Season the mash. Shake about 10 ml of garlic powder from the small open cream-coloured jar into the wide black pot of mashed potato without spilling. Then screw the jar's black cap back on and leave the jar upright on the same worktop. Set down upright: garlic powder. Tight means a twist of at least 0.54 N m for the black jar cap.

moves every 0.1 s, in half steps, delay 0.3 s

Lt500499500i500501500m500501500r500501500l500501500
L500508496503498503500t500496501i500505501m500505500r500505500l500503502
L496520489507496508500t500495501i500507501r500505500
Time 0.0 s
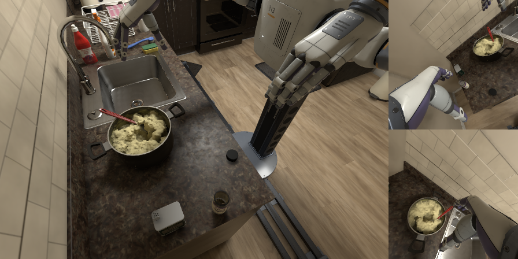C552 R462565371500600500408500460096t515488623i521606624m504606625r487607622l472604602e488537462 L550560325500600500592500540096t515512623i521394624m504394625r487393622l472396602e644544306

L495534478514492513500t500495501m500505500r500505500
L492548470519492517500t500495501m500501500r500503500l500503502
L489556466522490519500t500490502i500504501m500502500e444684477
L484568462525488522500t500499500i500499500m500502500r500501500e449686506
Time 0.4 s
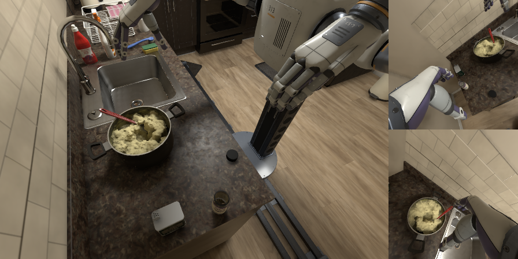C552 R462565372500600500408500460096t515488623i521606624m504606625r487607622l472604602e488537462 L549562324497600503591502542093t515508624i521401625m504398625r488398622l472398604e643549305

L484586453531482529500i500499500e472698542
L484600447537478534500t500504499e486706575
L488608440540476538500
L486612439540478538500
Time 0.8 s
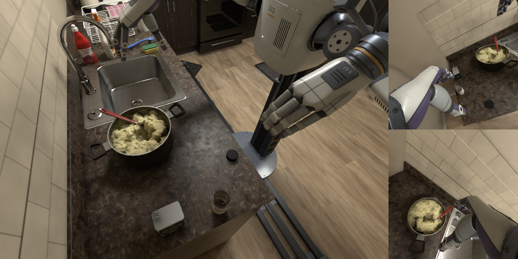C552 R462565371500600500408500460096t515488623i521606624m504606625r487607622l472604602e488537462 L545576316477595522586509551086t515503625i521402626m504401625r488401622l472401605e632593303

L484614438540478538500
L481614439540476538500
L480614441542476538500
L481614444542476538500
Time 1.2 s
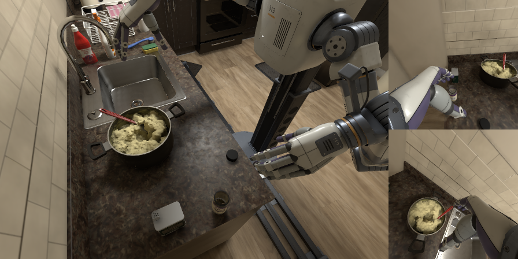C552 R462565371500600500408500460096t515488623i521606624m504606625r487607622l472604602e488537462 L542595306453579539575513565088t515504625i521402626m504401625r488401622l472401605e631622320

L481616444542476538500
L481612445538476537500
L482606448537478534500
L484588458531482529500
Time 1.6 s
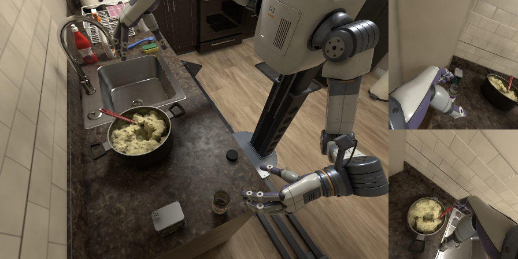C552 R462565371500600500408500460096t515488623i521606624m504606625r487607622l472604602e488537462 L536619293426545549559509580088t515505625i521402626m504401625r488401622l472401605e625643348

L487562470521486521500
L492536483512492512500
L497514492506496505500
hold
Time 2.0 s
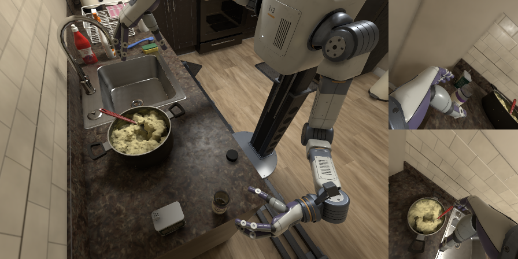C552 R462565371500600500408500460096t515488623i521606624m504606625r487607622l472604602e488537462 L533635285414520547548502588088t515505625i521402626m504401625r488401622l472401605e618648357

hold
hold
hold
L491506505t500496500i500504500m500505500r500505500l501502501
L483512510e503500503
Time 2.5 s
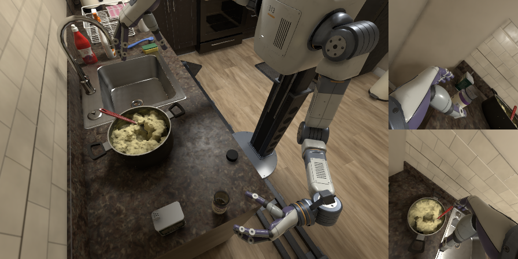C552 R462565371500600500408500460096t515488623i521606624m504606625r487607622l472604602e488537462 L532638284412515545546500589088t515505625i521402626m504401625r488401622l472401605e615648359

L466520518t500496500i500504500m500505500r500505500l500503501e506502505
L454524523t500496500i500503500m500505500r500505500l500504502e510500502
L448524529t500496500i500504500m500505500r500505500l500502501e505500502
L448520529t500496500m500505500r500505500l500507502e495502506
L446514528t500496500i500503500m500505500r500505500l500504501e492502503
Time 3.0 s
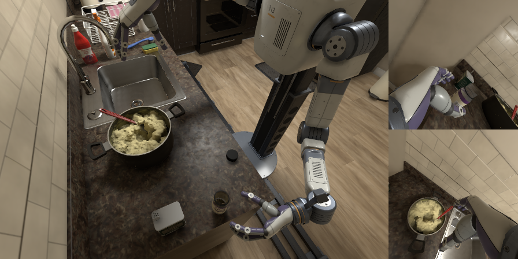C552 R462565371500600500408500460096t515488623i521606624m504606625r487607622l472604602e488537462 L527641286412515545546500589078t515500625i521407626m504407625r488406622l472404607e615649359

L446510528t500496500i500504500m500505500r500505500l500505501e495500498
L447506526t500496500m500505500r500505500l500507501e492500499
L452506524t500496500i500504500m500505500r500505500l500507501e483502503
L462504520t500496500i500504500m500505500r500505500l500506500e486502502
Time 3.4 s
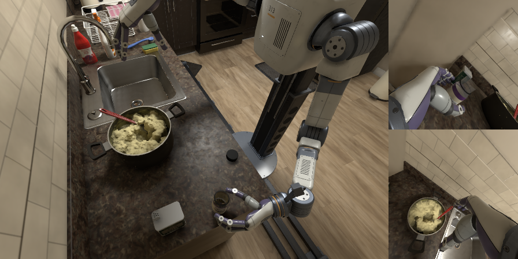C552 R462565371500600500408500460096t515488623i521606624m504606625r487607622l472604602e488537462 L518644291412515545546500589069t515496625i521410626m504413625r488412621l472410609e615649360

L476504514t500496500i500504500m500505500r500505500l500504500e497498497
L489500506t500496500i500504500m500505500r500505500l500504500
Lt500496500i500504500m500505500r500505500l500505500
L500500500t500496500i500504500m500505500r500505500
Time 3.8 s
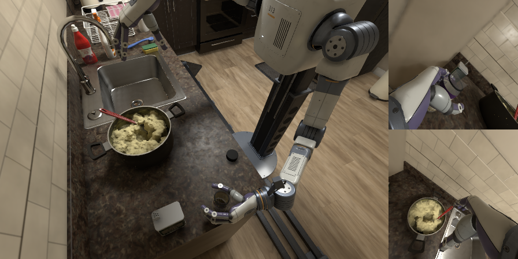C552 R462565371500600500408500460096t515488623i521606624m504606625r487607622l472604602e488537462 L508645296412515545546500589059t515491625i521415626m504419625r488419621l472418609e612649360

Lt500496500i500505500m500505500r500505500l500505500
Lt500495500i500505500m500505500r500505500l500505500
Lt500495500i500506500m500505500r500505500l500505500
Lt500495500i500506500m500505500r500505500l500505500
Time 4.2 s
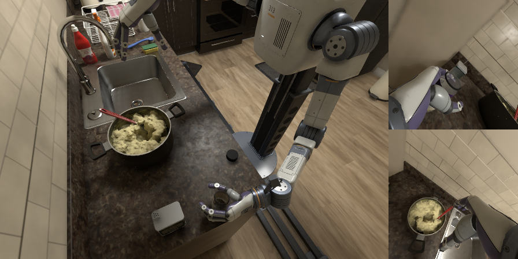C552 R462565371500600500408500460096t515488623i521606624m504606625r487607622l472604602e488537462 L507645297412515545546500589048t515486625i521420626m504426625r488425622l472424609e613649360

Lt500495500i500506500m500505500r500505500l500505500
Lt500495500i500506500m500505500r500505500l500505500
Lt500495500i500506500m500505500r500505500l500505500
Lt500495500i500506500m500505500r500505500l501506500
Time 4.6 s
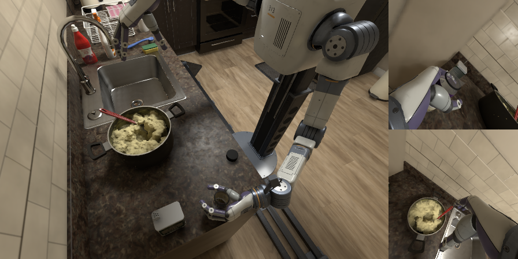C552 R462565371500600500408500460096t515488623i521606624m504606625r487607622l472604602e488537462 L507645297412515545546500589034t515480625i521428626m504433625r488432622l472431609e613649360

Lt499497500i500507500m500505500r500505500l501500500
Lt499500500i500507500m500505500r500505500
Li500501500m500505500r500505500
Lm500505500r500505500
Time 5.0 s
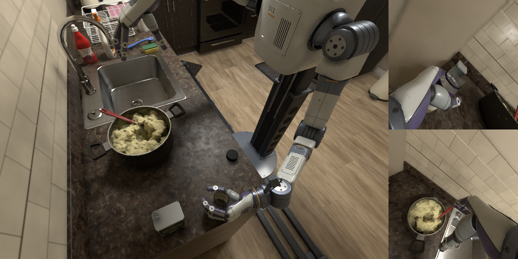C552 R462565371500600500408500460096t515488623i521606624m504606625r487607622l472604602e488537462 L507645297412515545546500589022t516474625i521436626m504439625r488439622l472437609e613649360

Lm500505500r500505500
Lt500496499i500503499m500500499r500504500
Lt502483496i500510497m500502498l500501500
Lt503470490i499517494m500505497
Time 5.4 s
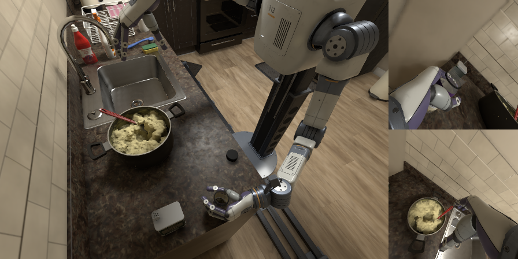C552 R462565371500600500408500460096t515488623i521606624m504606625r487607622l472604602e488537462 L507645297412515545546500589018t515475625i521438626m504445626r488445622l473435609e613649360

Lt504465485i499519492m500508496l500502499
Lt503472488l500504499
Lt503477491i499513495
Lt502479492r500501499
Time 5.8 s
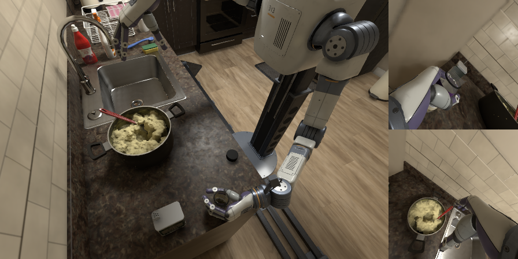C552 R462565371500600500408500460096t515488623i521606624m504606625r487607622l472604602e488537462 L507646297412515545546500589001t516463621i521445623m504450623r488448622l473435609e613649360

Ll501503500
hold
L500492500
L500480500498500499500
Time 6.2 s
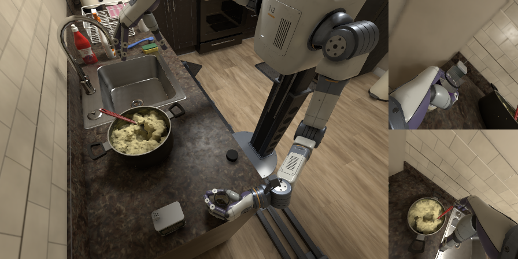C552 R462565371500600500408500460096t515488623i521606624m504606625r487607622l472604602e488537462 L507645297412515545546500589000t516461620i519446622m504453621r488449621l473437609e613649360

L499456502495498498500
L495428506489496495500
L478406519483492490500
L455400537472488483500t501479492r500499501l501504499
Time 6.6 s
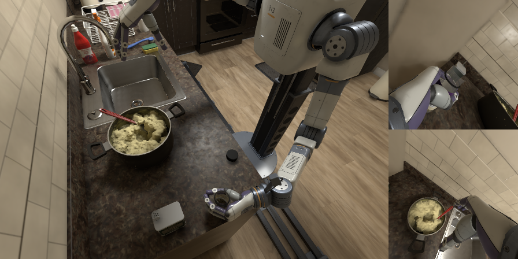C552 R462565371500600500408500460096t515488623i521606624m504606625r487607622l472604602e488537462 L507643297412515545546500589000t516461621i519446622m504453621r488449621l473437609e613649359

L434414554463482479500e446502504
L416438565458480477500e437502509
L409460571454478475500e431500513
L403470575452478476500e421496515
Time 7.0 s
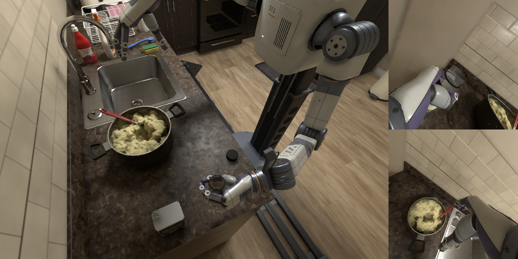C552 R463565371500600500408500460096t515488623i521606624m504606625r487607622l472604602e488537462 L501626302411529536540510591000t515461621i519446622m504453621r488448621l473438609e611648357

L403474575452478476500e417490515
L403478575454478475500e414482506
L405478576454478475500e413474494
L411480572458480477500e413466479
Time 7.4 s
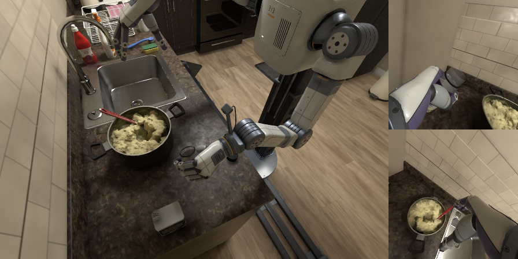C552 R462565371500600500408500460096t515488623i521606624m504606625r487607622l472604602e488537462 L482618315415551511531533589000t515461621i519446622m504453621r488448622l473438608e597648359

L428482558464484482500e426462469
L451488537475488487500e448466470
L474494519485494493500t500479492i501512496e469478477
L490498507495498498500e488490488
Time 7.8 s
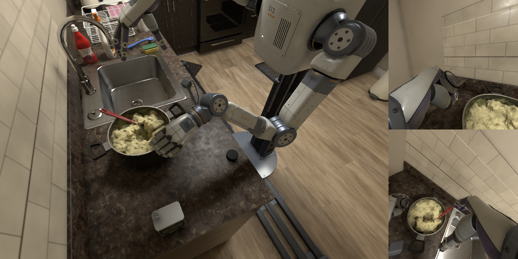C552 R462565372500600500408500460096t515488623i521606624m504606625r487607622l472604602e488537462 L463614330426564479525555579000t515461621i519446622m504453621r488448622l473438608e576641357

L499500502
L500498500
Lt500479492i499511496l500503500
hold
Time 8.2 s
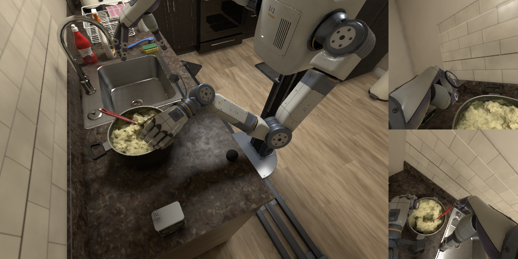C552 R462565371500600500408500460096t515488623i521606624m504606625r487607622l472604602e488537462 L459614332429564472525560576000t515461621i521446623m504453621r488448622l473438608e572639354

hold
hold
hold
hold
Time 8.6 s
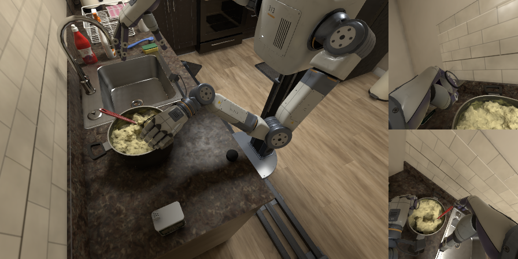C552 R462565371500600500408500460096t515488623i521606624m504606625r487607622l472604602e488537462 L459613332429564473525560576000t515461621i521446623m504453621r488448622l473437609e572638354

L500500500495500496500t500480492l500505499e498494490
L499502502491500491500e495488478
L497504501483500484500e491480465
L497506503478500477500
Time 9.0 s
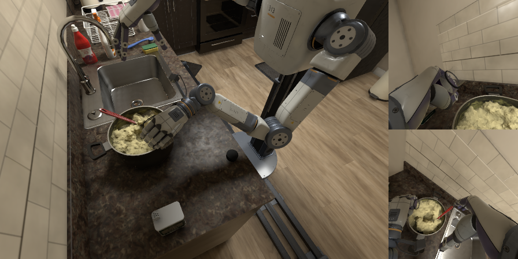C552 R462565371500600500408500460096t515488623i521606624m504606625r487607622l472604602e488537462 L459613332429565472525560576000t515461621i521446623m504453621r488448622l473438609e572638353

L497504503473500473500
L495506506471500472500
L496504505469500471500e481482483
L496506505469500471500t500481493l501504499
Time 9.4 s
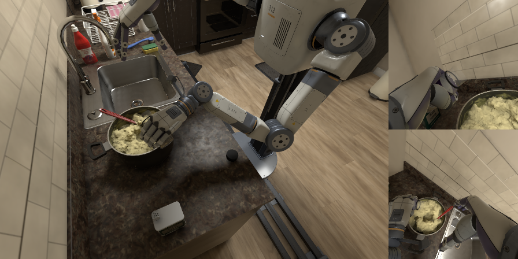C552 R462565371500600500408500460096t515488623i521606624m504606625r487607622l472604602e488537462 L459615332439569463534566567000t515461620i521446623m504453621r488448622l473438608e570635348

L496504505469500471500
L496504505471500472500
L495502506471500472500
L495500506471500472500
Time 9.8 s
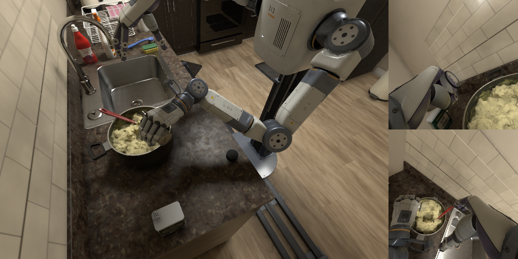C552 R462565371500600500408500460096t515488623i521606624m504606625r487607622l472604602e488537462 L459616332451571449546570554000t515462621i521447623m504454621r488448622l473439608e568632346

L495498506471500472500
L496496505472500474500
L496494505476500476500
L496492505479500479500e484482491
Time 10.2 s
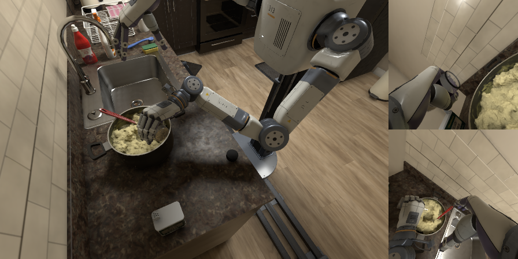C552 R462565371500600500408500460096t515488623i521606624m504606625r487607622l472604602e488537462 L458616333465567435560569539000t515462621i521447623m504454621r488448622l473439608e564629345

L496490505480500480500t504473488i499514494m500502499r500502500l499500501
L497492501481500483500
L498494504486502487500
L500494500491500491500r501505498l500502500
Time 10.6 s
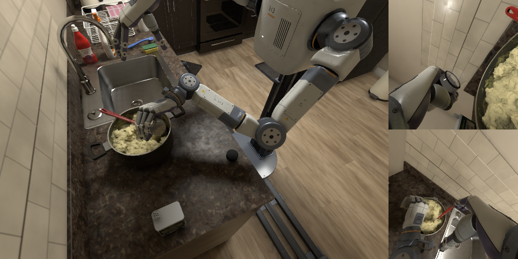C552 R462565371500600500408500460096t515488623i521606624m504606625r487607622l472604602e488537462 L458614333477559423572564527000t515461620i521447622m504454621r488448622l473438608e560625344

L512488488
L518484480
L507496494
L490508513
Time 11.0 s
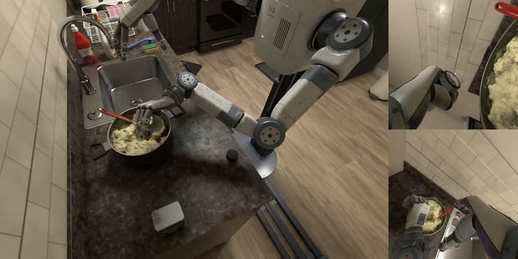C552 R462565371500600500408500460096t515488623i521606624m504606625r487607622l472604602e488537462 L458612333480554418576561522000t516461620i521448622m504454621r488452621l473437609e559624343

L495504506
L509490491
L504496495
L491508509
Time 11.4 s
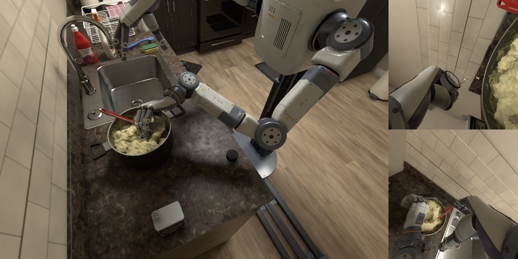C552 R462565371500600500408500460096t515488623i521606624m504606625r487607622l472604602e488537462 L459612333480555419576561522000t516461620i521448622m504454621r488452621l473437609e559624343

L497504503
L509490489
L504496495
L491508511
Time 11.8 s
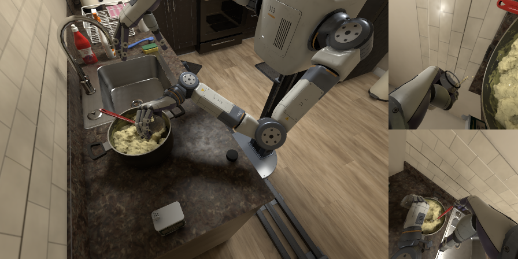C552 R463565371500600500408500460096t515488623i521606624m504606625r487607622l472604602e488537462 L459612333480555419576561522000t516461620i521448622m504454621r488452621l473437609e559624343

L496504505
L509490491
L504496495e503496488
L491510511
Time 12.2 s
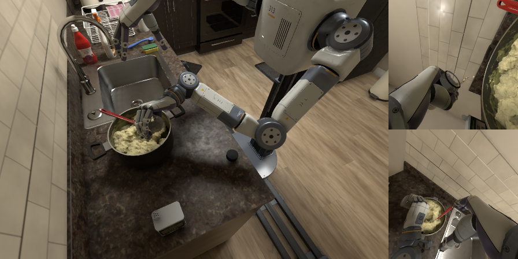C552 R462565371500600500408500460096t515488623i521606624m504606625r487607622l472604602e488537462 L459612333480555419576561522000t516461620i521448622m504454621r488452621l473437609e559624343

L497504503
L509490491
L504496495
L491508511
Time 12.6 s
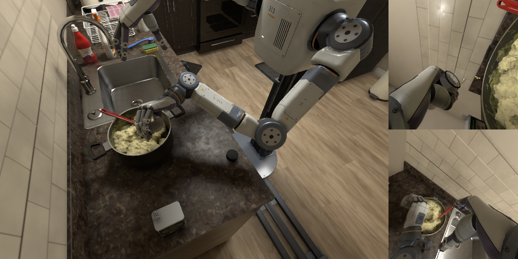C552 R462565371500600500408500460096t515488623i521606624m504606625r487607622l472604602e488537462 L459612333480555419576561522000t516461620i521448622m504454621r488452621l473437609e559624342

L498504505
L510490491
L504496495
L490508509
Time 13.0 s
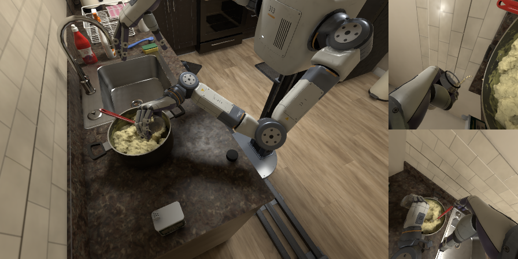C552 R462565371500600500408500460096t515488623i521606624m504606625r487607622l472604602e488537462 L459612333480555419576561522000t516461620i521448622m504454621r488452621l473437609e559624343

L496504505
L509490491
L504496495
L491510511
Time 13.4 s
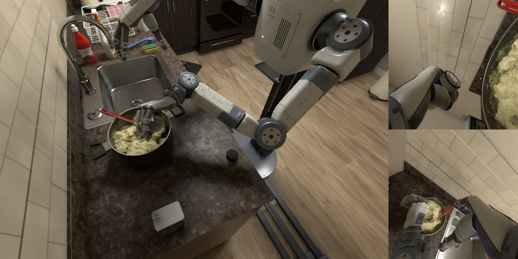C552 R462565371500600500408500460096t515488623i521606624m504606625r487607622l472604602e488537462 L459612333480555419576561522000t516461620i521448622m504454621r488452621l473437609e559624343

L486514518
hold
hold
hold
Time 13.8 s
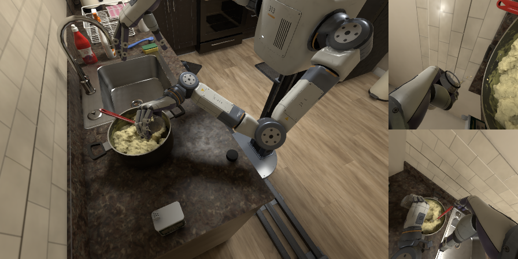C552 R462565371500600500408500460096t515488623i521606624m504606625r487607622l472604602e488537462 L458613333480555419576561522000t516461620i521448622m504454621r488452621l473437609e559624344

hold
hold
hold
hold
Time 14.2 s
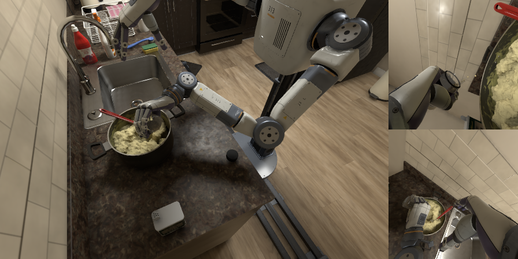C552 R462565371500600500408500460096t515488623i521606624m504606625r487607622l472604602e488537462 L458613334480555419576561522000t516461620i521448622m504454621r488452621l473437609e558624344

hold
hold
hold
hold
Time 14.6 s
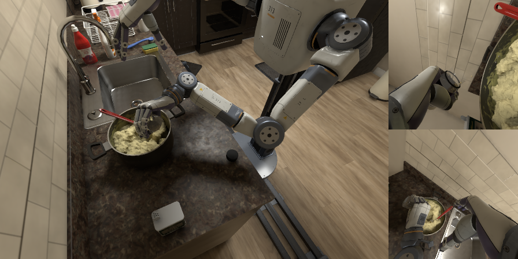C552 R462565371500600500408500460096t515488623i521606624m504606625r487607622l472604602e488537462 L458613334480555419576561522000t516461620i521448622m504454621r488452621l473437609e558624344

hold
hold
hold
hold
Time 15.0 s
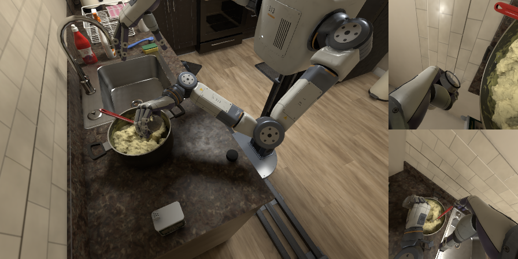C552 R462565371500600500408500460096t515488623i521606624m504606625r487607622l472604602e488537462 L458613334480555419576561522000t516461620i521448622m504454621r488452621l473437609e558624344

hold
hold
hold
hold
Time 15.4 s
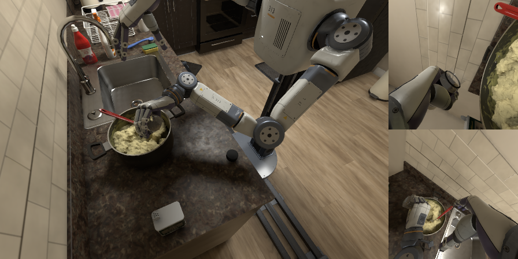C552 R462565371500600500408500460096t515488623i521606624m504606625r487607622l472604602e488537462 L458613334480555419576561522000t516461620i521448622m504454621r488452621l473437609e558624344

hold
hold
hold
hold
L500498500499502497500
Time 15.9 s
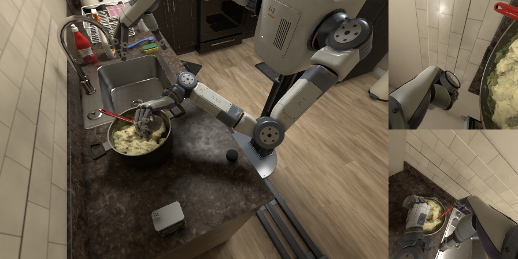C552 R462565371500600500408500460096t515488623i521606624m504606625r487607622l472604602e488537462 L458613334480555419576561522000t516461620i521448622m504454621r488452621l473437609e558624344

L502496496
L511488485
L519484478
L507496494
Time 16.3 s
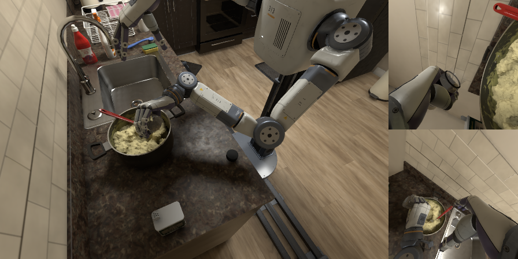C552 R462565371500600500408500460096t515488623i521606624m504606625r487607622l472604602e488537462 L458613334480554418577560521000t516461620i521448622m504454621r488452621l473437609e558624344

L491508511e490496507
L495504506e496494500
L509490491
L504496495
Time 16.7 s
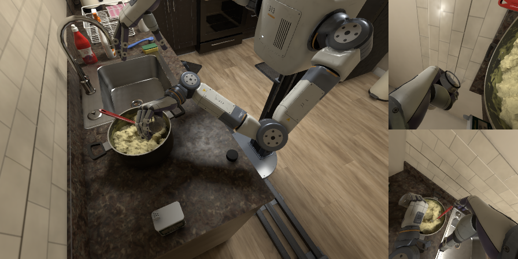C552 R463565371500600500408500460096t515488623i521606624m504606625r487607622l472604602e488537462 L459612332480555419577560521000t516461620i521448622m504454621r488452621l473437609e559624342

L491508509
L496504505
L509492491
L503496497
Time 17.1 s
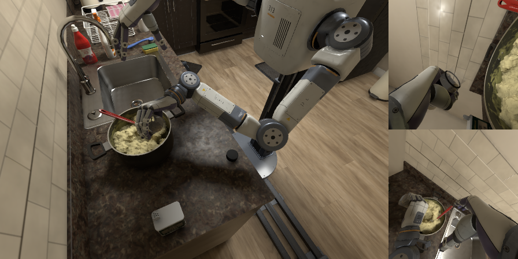C552 R462565371500600500408500460096t515488623i521606624m504606625r487607622l472604602e488537463 L459611332480555419577560521000t516461620i521448622m504454621r488452621l473437609e560623341

L488510512
L486512518
hold
hold
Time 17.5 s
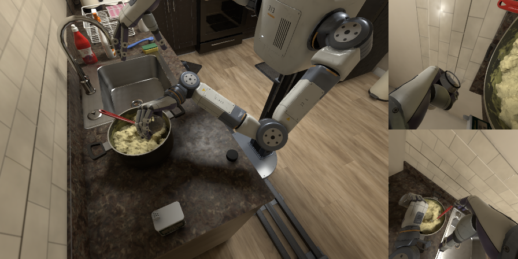C552 R462565371500600500408500460096t515488623i521606624m504606625r487607622l472604602e488537462 L459611332480555419577560521000t516461620i521448622m504454621r488452621l473437609e560624341

L501500498
hold
hold
hold
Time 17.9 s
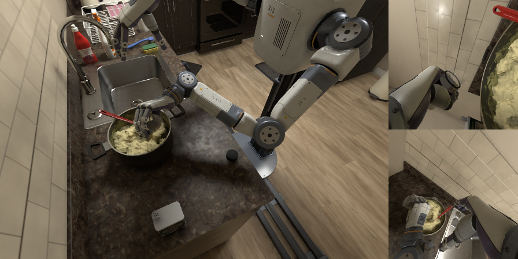C552 R462565372500600500408500460096t515488623i521606624m504606625r487607622l472604602e488537462 L458613334480554418577560521000t516461620i521448622m504454621r488452621l473437609e558624344

hold
hold
hold
hold
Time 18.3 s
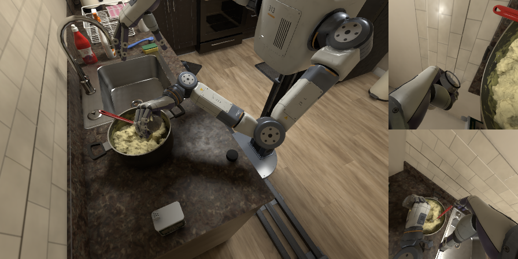C552 R462565371500600500408500460096t515488623i521606624m504606625r487607622l472604602e488537462 L458613333480554418577560521000t516461620i521448622m504454621r488452621l473437609e559624344

hold
hold
hold
hold
